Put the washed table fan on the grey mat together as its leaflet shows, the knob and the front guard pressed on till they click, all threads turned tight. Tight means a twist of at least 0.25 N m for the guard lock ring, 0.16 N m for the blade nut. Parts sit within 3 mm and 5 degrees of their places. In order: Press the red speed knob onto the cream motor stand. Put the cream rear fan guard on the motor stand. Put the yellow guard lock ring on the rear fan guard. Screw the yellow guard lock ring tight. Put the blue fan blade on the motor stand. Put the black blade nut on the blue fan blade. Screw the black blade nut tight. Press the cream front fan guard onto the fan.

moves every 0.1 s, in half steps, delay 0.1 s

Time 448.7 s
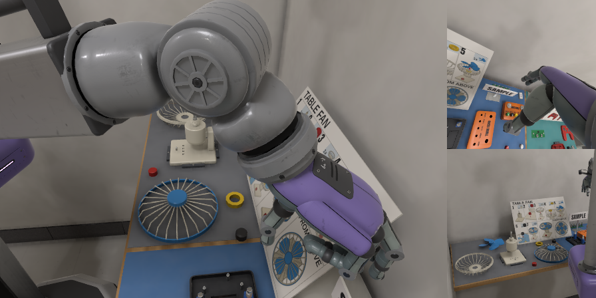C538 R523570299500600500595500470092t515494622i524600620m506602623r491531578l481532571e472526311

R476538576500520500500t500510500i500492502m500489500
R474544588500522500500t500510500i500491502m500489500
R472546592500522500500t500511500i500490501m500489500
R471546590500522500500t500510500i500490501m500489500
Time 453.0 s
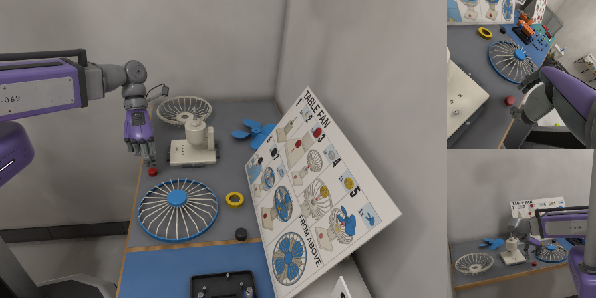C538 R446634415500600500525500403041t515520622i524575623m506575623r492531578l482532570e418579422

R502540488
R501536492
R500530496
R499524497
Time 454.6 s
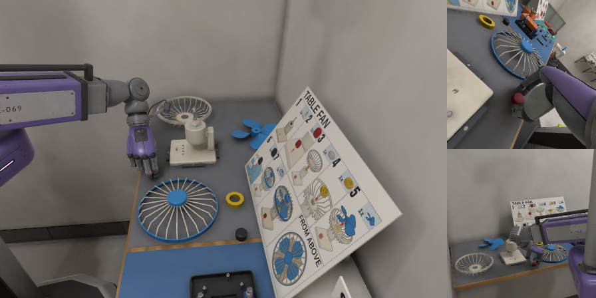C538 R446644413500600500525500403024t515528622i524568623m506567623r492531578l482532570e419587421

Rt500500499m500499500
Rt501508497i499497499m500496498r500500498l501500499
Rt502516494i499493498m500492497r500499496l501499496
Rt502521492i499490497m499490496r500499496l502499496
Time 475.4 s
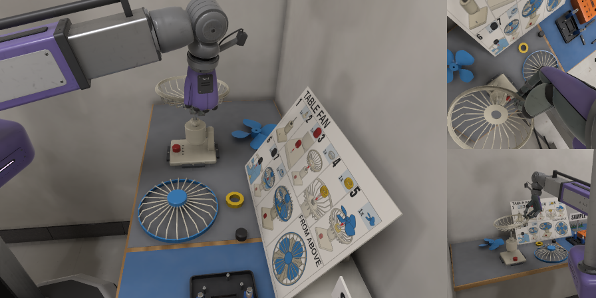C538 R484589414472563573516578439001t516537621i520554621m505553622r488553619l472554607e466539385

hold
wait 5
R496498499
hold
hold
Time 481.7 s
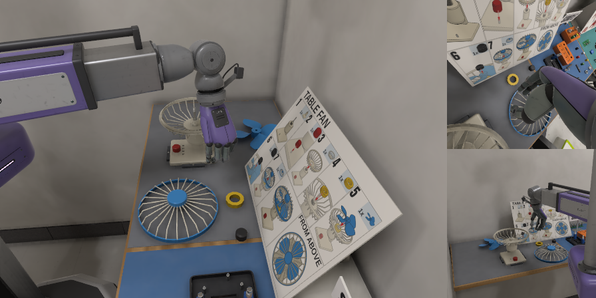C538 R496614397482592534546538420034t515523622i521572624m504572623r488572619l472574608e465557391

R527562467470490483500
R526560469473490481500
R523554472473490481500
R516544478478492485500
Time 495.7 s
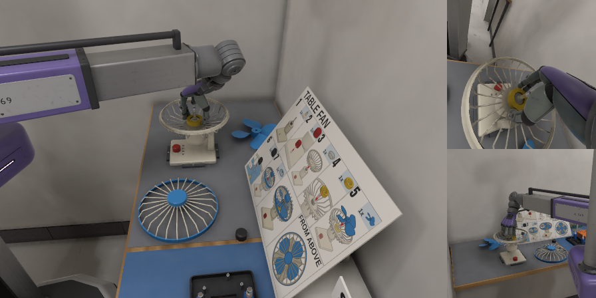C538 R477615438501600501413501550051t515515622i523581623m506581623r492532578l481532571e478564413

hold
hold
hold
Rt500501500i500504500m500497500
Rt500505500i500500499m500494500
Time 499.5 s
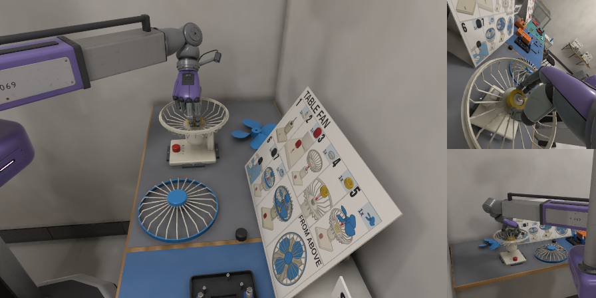C538 R477615438500600500503500400040t516518622i525572623m506573623r492528564l483531556e454564448

R498498499500418500500m500501500r500501500
R498496499500396500500t500499500i500501500r500501500
R498496499500390500500t500499500m500501500
R498498499501392498500t500496500i500505500m500504500l500500501
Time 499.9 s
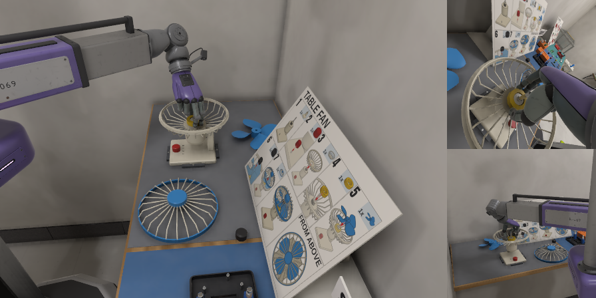C538 R477615438499600500558501419044t516516622i525575623m505576624r492529565l483531557e439564438

R499498497501392498500t499497500i499506500m500506499r500501506l500500502
R497498497501390498500t499499500i499505500m501504500r500501507l500500508
R497498497503392499500t499501500i499502500m501501500r500501504l500500508
R499496497503392499500r499502507l500501509
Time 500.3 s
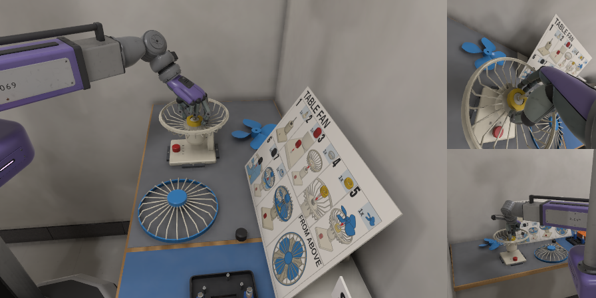C538 R477615439499600499597501475052t515514622i524580623m506580623r492529570l483530560e431564425

R501496496503392499500i500499500r499501506
R501496496503392499500l500502505
R501496496503394499500r500500502l500501502
R501498496503392499500l500501502
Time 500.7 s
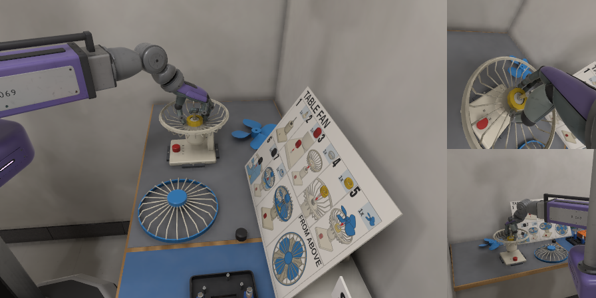C538 R476615438499600498580502559051t515515622i524580623m507580623r491531578l482532569e438564404

R501498496504392501500
R501496498504392501500
R501496498504390501500
R501498498501390503500
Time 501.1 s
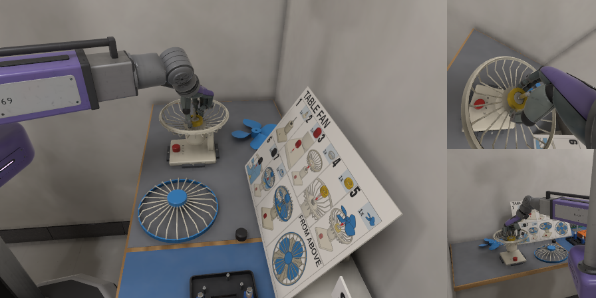C538 R477615438500600499524501597050t515515622i524580623m507580623r491531578l482532570e451564399

R501498498501392503500
R500496500501392503500
R501496498499392502500
R501498498499392502500
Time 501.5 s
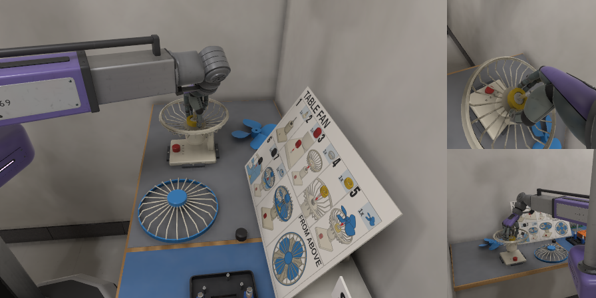C538 R477615438501600500447500585050t515515622i524580623m507580623r491531578l482532570e471564406

R498498499499400502500
R498496499499438504500
R499496497499476504500
R499498497
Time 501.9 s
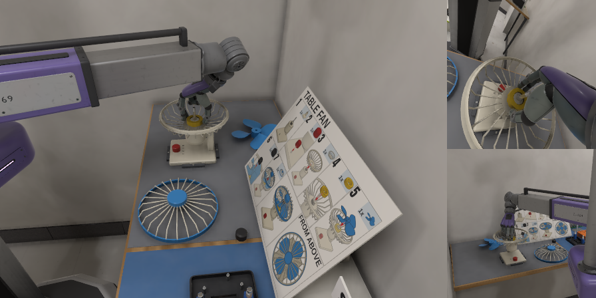C538 R477615438500600500406500533050t515515622i524580623m507580623r491531578l482532570e482564420

hold
hold
hold
Rt500503500i500498500m500496500
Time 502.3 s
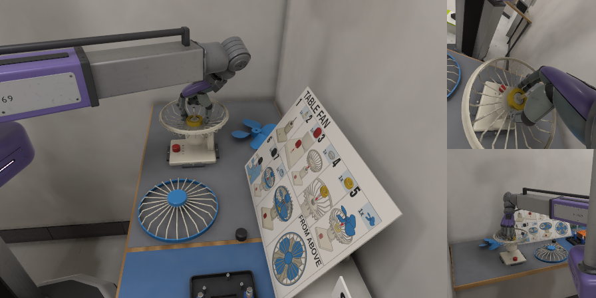C538 R477615438499600500405499532050t515515622i524580623m507580623r491531578l482532570e482564420

Rt500506500i500495500m500494500
Rt500509500i500492500m500494500
R499498497501508498500t500508500i500495500m500499500
R499498497501544498500t500497500i500498500m500498499
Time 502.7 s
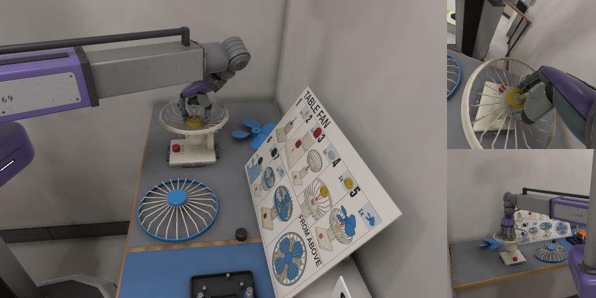C538 R477615438499600500406499533042t515519622i524575623m506576624r491531578l482532570e482564420

R499498497500584500500t501502499i499496500m500495499r500500498
R499498497500604500500t502508498i499493499m500492498r500499496l501499497
R499498497501606498500t502513497i499492499l502499496
R499498497501606498500r500499496
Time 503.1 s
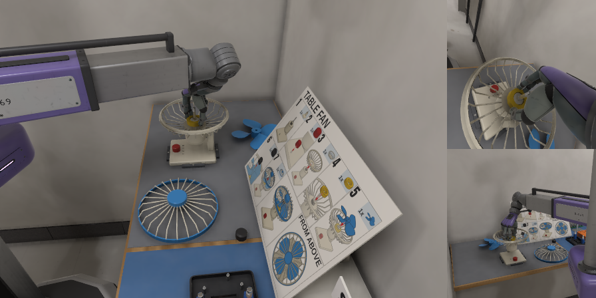C538 R477615438500600499441501581041t515519622i524574623m507574623r491531576l482532568e475564409

R499498497501608498500r500499496l502500496
R499498497501610498500r500499496l501499496
R499498497501610498500r500499496l501499496
R500498496501608498500r500499496l500499496
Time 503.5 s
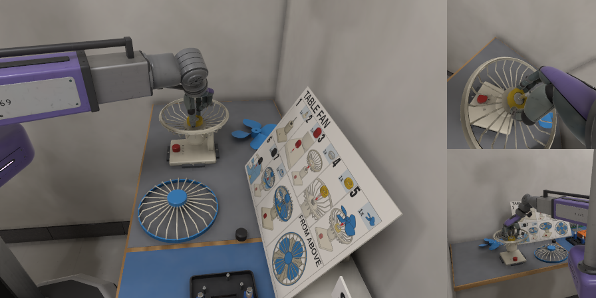C538 R477615439499600499526501596040t515519622i524574623m507574623r492529572l484530562e451564399

R500498496501606496500r500499496
R499498497500608496500r500499496l500500498
R499498497499608497500r500500496l501501498
R501498498499606497500
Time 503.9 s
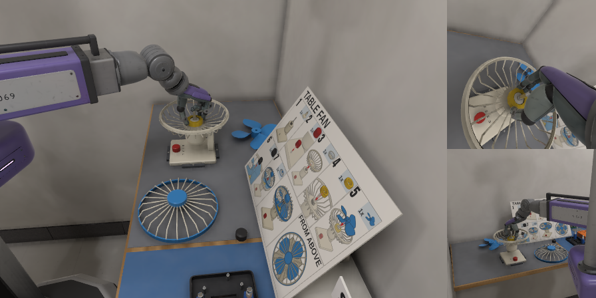C538 R477616438498600500587501550040t515520622i524574623m507575623r492528568l483530558e434564406

R500498500499608497500t501510498i498492499r500500497l500501499
R501498498499608497500
R501498498499608497500r500500497
R501496498496608499500
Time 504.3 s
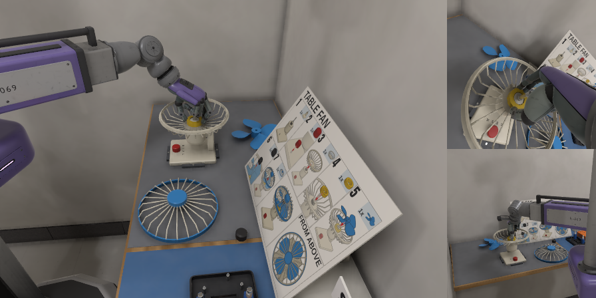C538 R477616438500600501596501473040t516519622i524574623m507574623r492528565l483531557e431564424

R499496497496608500500
R499498497497608501500
R499498497498608499500
R499498497497608501500
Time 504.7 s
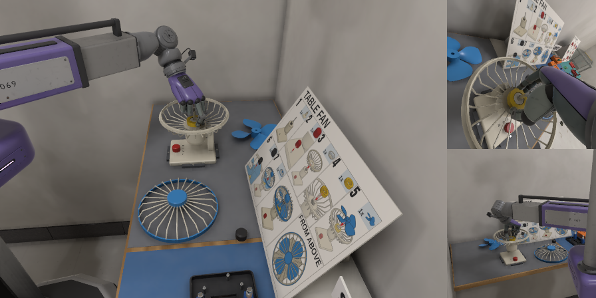C538 R477616438500600501557501418040t516519622i524574623m507574623r492528565l483531556e438564438

R501496498497600501500
R500496500497564501500
R498496499499524502500
hold
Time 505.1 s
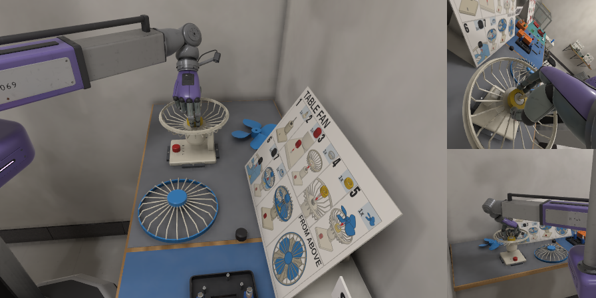C538 R477616438501600500503500400040t515519622i524574623m507574623r492528565l483531556e453564448

Rt500507498i500496499m500496499r500501498
Rt500506499m500497499
Rt500502500i500499500m500499500r500500499
R499498497500494500500t500499500i499500500m499500500r500499501
R499498497500456500500i499500500m500501500
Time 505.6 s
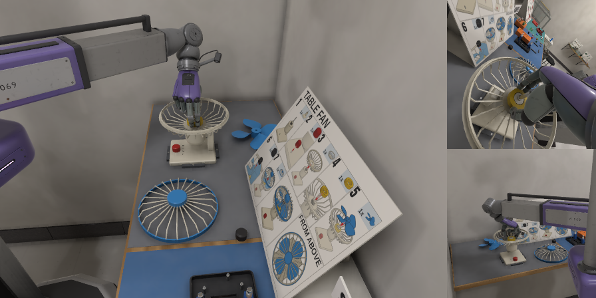C538 R477616438500600500503500400041t516519622i524574623m507575623r492529564l483531556e454564448

R498498499500416500500t500499500i500501500
R496496499500396500500i500501500m501501500
R498498499501392498500t500498500i500503500m500503500
R499498497501392498500t500497500i500504500m500504500
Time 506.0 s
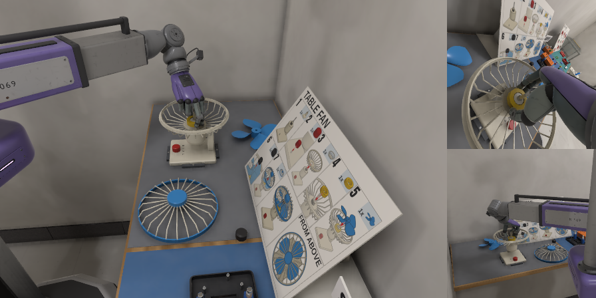C538 R477616438499600500566501425046t516517622i524577623m507577623r492528566l483531557e439564438

R499498497501392498500t500498500m500503500
R499498497503392499500t499499500i500503500r499501505l499501504
R499498497503392499500i500501500r499501506l499500506
R499496497503392499500r500500505l500500510
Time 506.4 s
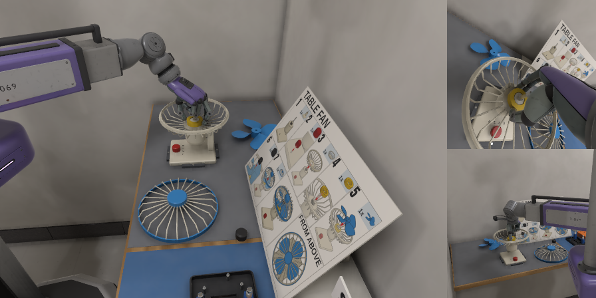C538 R477616439498600499599501485051t515515622i524580623m507580623r492528568l482532559e431564424

R499496497503394499500r500502507l500501507
R500496496503394499500
R501496496503394499500r499502504l500501502
R501496496504392500500l500500504
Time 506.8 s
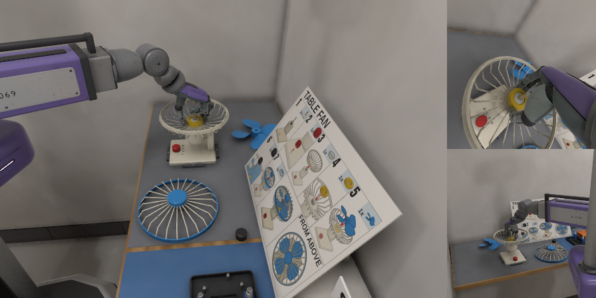C538 R476616438500600498574502567051t515515622i524580623m507580623r491530577l482532567e437564404

R501498498504392501500r500501501
R501498498504392501500l500500502
R501496498504392501500
R501496498501392503500
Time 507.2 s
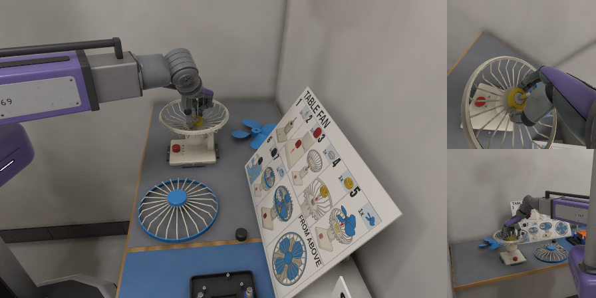C538 R476616438501600499504501600051t515515622i524580623m507580623r491531578l482532570e456564400

R501498498501392503500
R501498498501392503500
R501496498501392503500
R500496500499392502500
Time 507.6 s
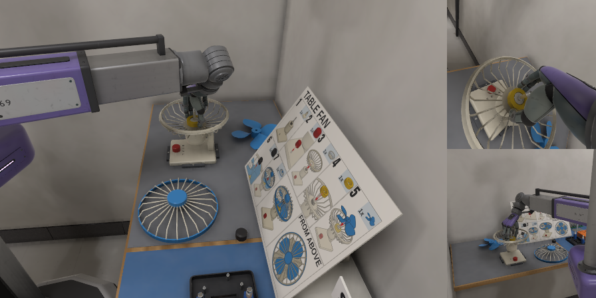C538 R477615438501600500432500573051t515515622i524580623m507580623r491532578l482532570e475564409

R500498500499398502500
R500498500499436504500
hold
R497498497497496501500
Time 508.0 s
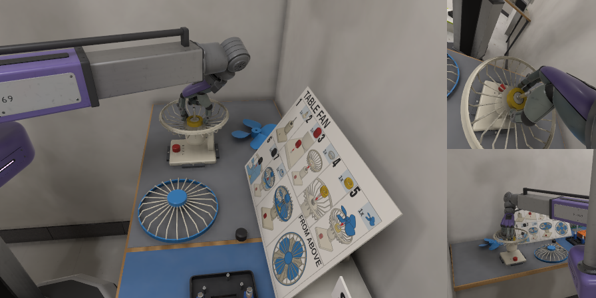C538 R477615438500600500406500533051t515515622i524580623m507580623r491532578l482532570e482564420

hold
hold
Rt500501500i500498500m500498500
Rt500504500i500495500m500494500
Rt500508500i500492500
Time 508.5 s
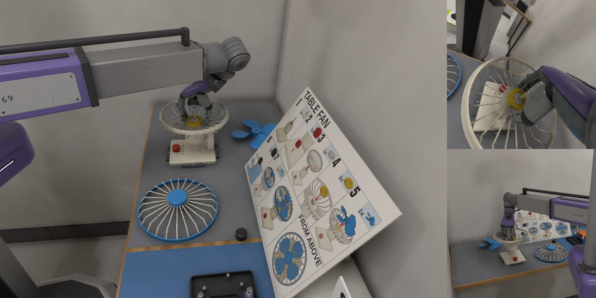C538 R477615438500600500405500532050t515515622i524580623m507580623r491532578l482532570e482564421

R499498497501508498500t500510500i500495500m500494500
R501498498501544498500t500499500m500500499
R501498498500584500500t501500500i499497500m499496499
R499498497500602500500t502506498i499495499m499493498r500499496l501500497
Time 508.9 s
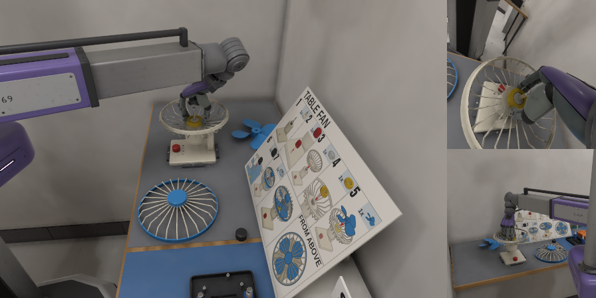C538 R477615439500600500411501545042t514519622i524575623m507576623r491532578l482532570e481564417

R497498497503608499500t502512497i499493499m500493498l502499496
R499498497503606499500m500495499r500499496
R499498497501608498500t502514497i499492499m500493499r500499496l501499496
R499498497501608498500r500499496l501499496
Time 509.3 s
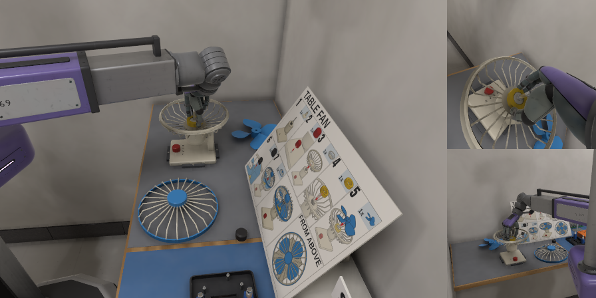C538 R477616438499600499476501597041t515519622i524574623m506574623r492530575l483531566e462564401

R497498497501608498500r500499496l501499496
R497498497501606498500i499492499r500499496l501500496
R496498499500608496500r500499496
R498498499500606496500r500499496l500500498
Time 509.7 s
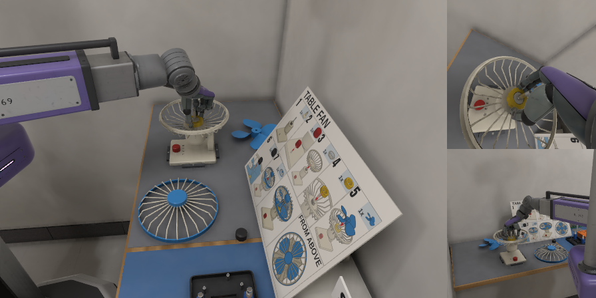C538 R477616438498600499544501590040t515519622i524574623m506574623r492529570l484530561e446564400

R498496499501606498500r500499496l500500498
R498498499501606498500
R498498499499608497500r500500496l500501499
R498496499497608497500
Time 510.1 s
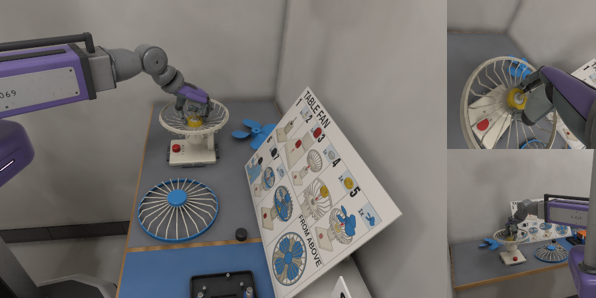C538 R477616438498600501595501531040t515519622i524574623m506574623r492528567l483530558e432564410

R500496500496608499500
R500496500498608499500
R500496500498608499500
R500498500498608499500
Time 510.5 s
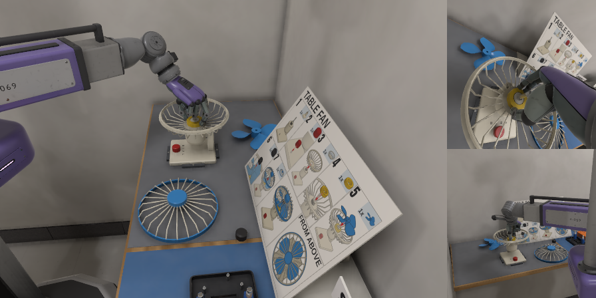C538 R477616438499600501589501455040t514519622i524574623m506574623r492528565l483531557e433564429

R500498500498608499500
R501496498497608501500
R501496498499602502500
R501496498499564502500
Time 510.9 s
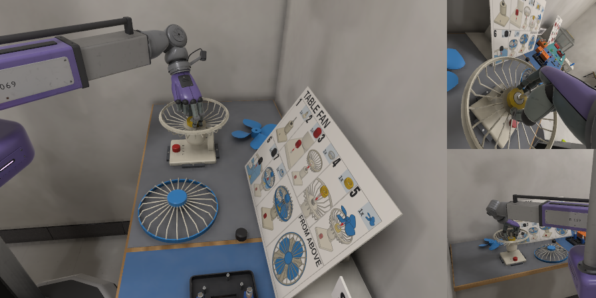C538 R477616438501600500521500402040t514519622i524574623m506574623r492528565l483531557e451564447

R501496498499524502500
hold
hold
hold
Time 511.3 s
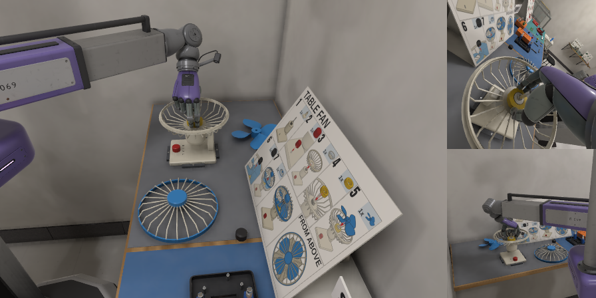C538 R477616438500600500502500400040t514519622i524574623m506574623r492528565l483531557e454564448

hold
R501496498
Rt504514497i498492499r500501498
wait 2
Rt502507499i500496500m500497499r500500499
R501496498500494500500t499500500i501500500m501500500r500499500
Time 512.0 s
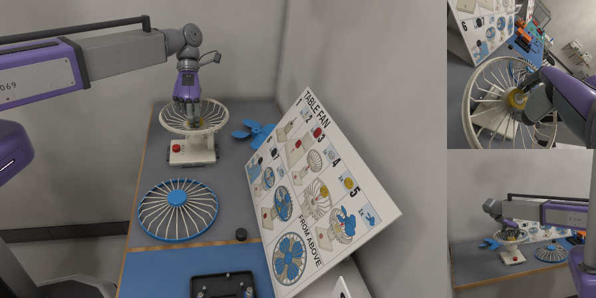C538 R477616438500600500502500400040t515519622i523574623m506574623r492529564l483531556e454564448

R501496498500458500500m500501500
R501496498500416500500t500499500i500501500
R499498497500396500500m500501500
R498498499501392498500t500499500i500502500
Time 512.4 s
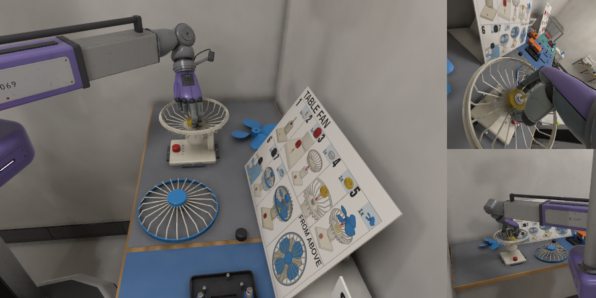C538 R477616438499600500532500405043t514517622i524575623m506576623r492528565l483531557e447564445

R498498499501392498500t500497500i500504500m500503500
R497498497501392498500t500497500
R497498497503392499500t500497500i500502500
R497498497503390499500t501500500m500502500r500500503l500500502
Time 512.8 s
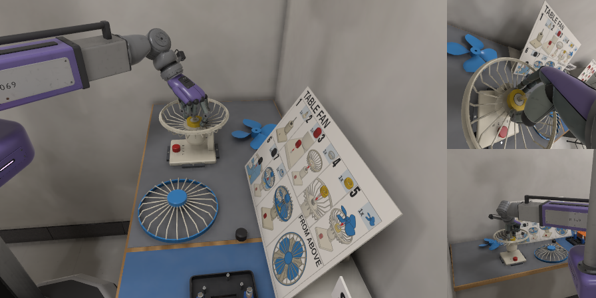C538 R477616438499600499590501456049t514515622i524579623m506578623r492528565l483531557e433564430

R499498497503392499500i500501500r499502507l500500509
R499498497503392499500r499502507l500500506
R499496497503394499500t500501500r499501505l500501508
R500496496503394499500r500501503l500501506
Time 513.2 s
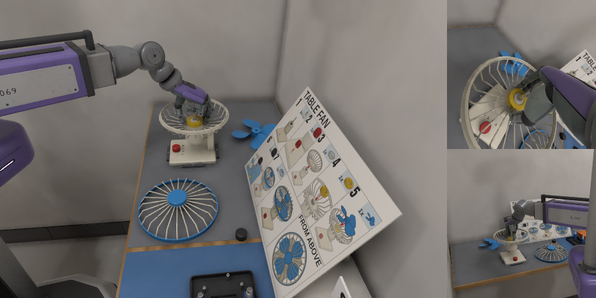C538 R477616438499600498590501543051t515515622i524580623m506580623r492530572l483531563e435564407

R501498496504394501500r500501503l500501506
R501498498504392501500r500501503
R500496500504390501500r500501503
R501496498504392501500l500501502
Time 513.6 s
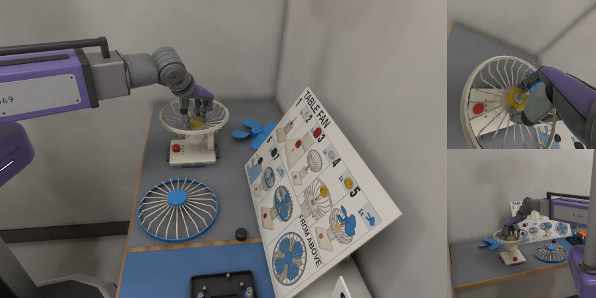C538 R477616438501600499533501594050t515515622i524580623m506580623r492531577l482532569e451564399

R501498498501392503500
R501498498501392503500
R500496500501392503500
R498496499499392502500
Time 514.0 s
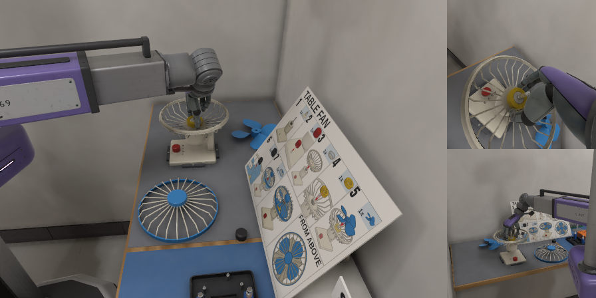C538 R477616438501600500455501589050t515515622i524580623m506580623r492532579l482532570e472564406

R498498499499394504500
R498498499499400504500
R500498500499438504500
R498496499499476502500
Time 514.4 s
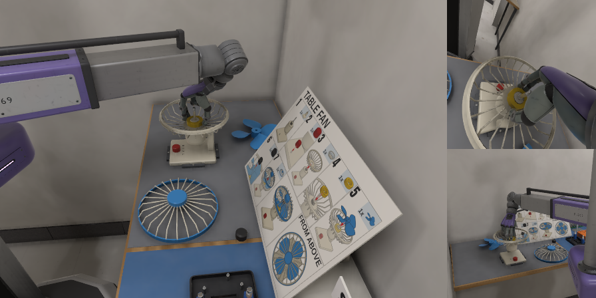C538 R477616438501600500409501542050t515515622i524580623m506580623r492532579l482532570e481564417

hold
hold
hold
hold
R498500499
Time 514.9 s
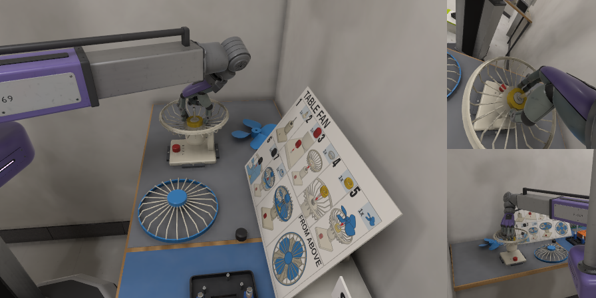C538 R477615438500600500405500532050t515515622i524580623m506580623r492532579l482532570e482564420

hold
R498500499
hold
hold
hold
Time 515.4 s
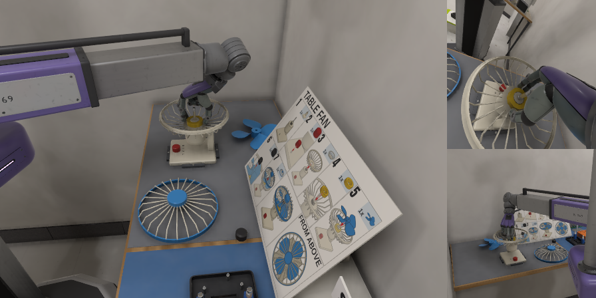C538 R477616438500600500405500532050t515515622i524580623m506580623r492532579l482532570e482565420

Rt500503500i500497500m500495499
Rt500506500i500493500m500494499
Rt500509500m500494500
R499498497500508500500t500501500i500499500m500499500
R499498497500546500500t500502499i499497500m500497499r500499498l500500499
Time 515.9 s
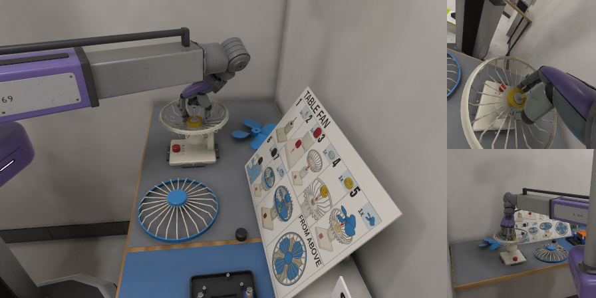C538 R477616439500600500406500534042t515519622i524576623m506577623r492532579l482532570e482565420

R499500497500586500500t501511497i499492499m500493498r500499496l501499497
R497498497500604500500t502519495i499489498m500489497l502499496
R497498497501610498500r500499496l502499496
R497498497501612498500t504521494i498488498m500489497r500499496l502499496
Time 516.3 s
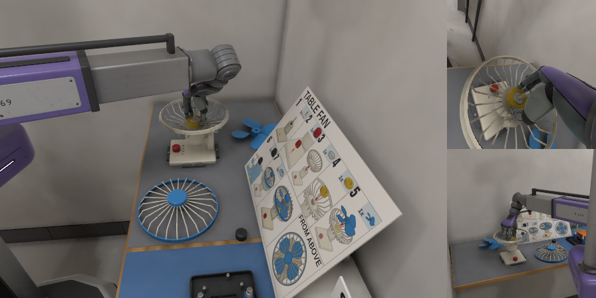C538 R477616439500600499442501581039t514520621i524574623m506574622r492531575l483531567e476565409

R497496497501612498500t504520495r500499496l501499496
R496496499501610498500r500499496l501499496
R496498499501612498500r500499496l501500496
R497498497501610498500t504521494r500499496
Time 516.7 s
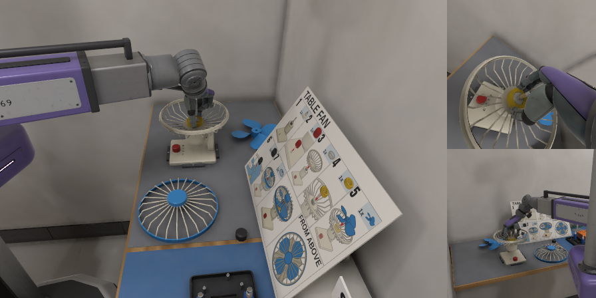C538 R477616438499600499530502595038t514520622i524574623m506573622r492529570l484530561e450564400

R496496499501612496500r500499496l500500498
R496498499501610496500r500499496l500500498
R496498500501610498500
R497496501499608497500r500500497l500501499
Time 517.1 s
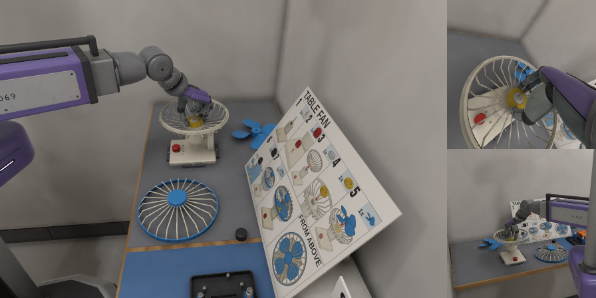C538 R477616438498600500590501544038t514521621i524574623m506573622r492528567l484530558e434564408

R497496501499610497500
R499496502499612497500
R500496500496612499500t505520494r499501497
R500496500496612499500
